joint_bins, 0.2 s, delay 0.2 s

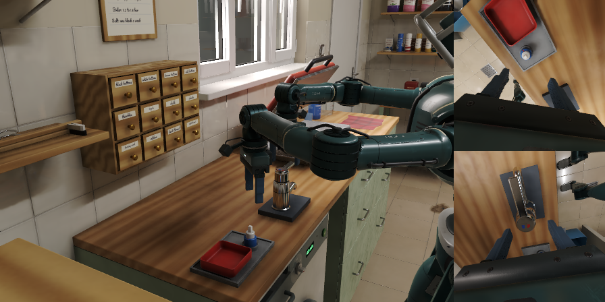R joints 92 9 -84 74 -90 96 -19, 503 6 190, 0 1 -100, -99 10 0, 70. L joints 92 43 -89 86 -88 92 -99, 522 235 168, 0 -1 -100, 62 -79 1, 76. Torso joints 478. Base. Camera 177 1167 608, 39 -87 -31, -91 -41 -2

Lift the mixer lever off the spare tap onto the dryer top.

122 128 124 127 124 122 126 144 128 128 128 128 128 128 128 176 128 128 128 128
